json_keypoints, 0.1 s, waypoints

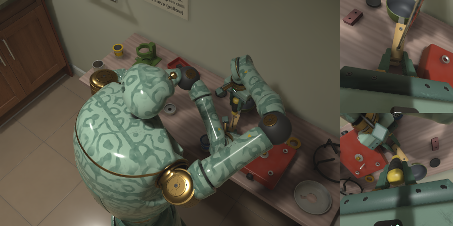R 468 -29 217, 1 0 -100, -12 99 0, 28. L 457 -36 53, 67 43 -60, 54 -84 0, 25. Base. Camera -176 -598 1308, 31 51 -81, 83 -56 -4
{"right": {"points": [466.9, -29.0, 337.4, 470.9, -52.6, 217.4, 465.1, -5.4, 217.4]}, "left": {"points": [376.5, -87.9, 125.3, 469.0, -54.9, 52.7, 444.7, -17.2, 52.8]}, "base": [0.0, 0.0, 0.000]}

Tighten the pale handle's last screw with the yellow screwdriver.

{"right": {"points": [465.9, -29.7, 333.4, 463.2, -39.8, 213.4, 470.4, -20.6, 213.4]}, "left": {"points": [377.8, -88.2, 126.1, 462.8, -44.2, 52.9, 451.7, -27.3, 53.0]}, "base": [0.1, -0.5, -0.001]}
